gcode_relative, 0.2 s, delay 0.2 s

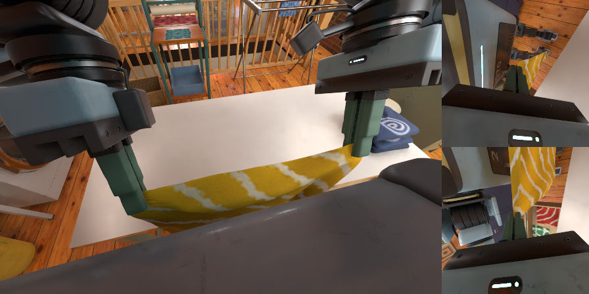R 253 -228 1136, -62 8 -78, 78 10 -61, 2. L 254 64 1131, -61 -5 -79, 79 1 -61, 2. Base. Head -14 55. Camera 179 -18 1311, 56 -14 -82, -24 -97 0

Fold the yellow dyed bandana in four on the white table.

T1 G91 G1 X0.0 Y0.0 Z-19.8 A0.0 B0.0 C0.0 S0.0
T2 G91 G1 X0.0 Y0.0 Z-19.4 A0.0 B0.0 C0.0 S0.0
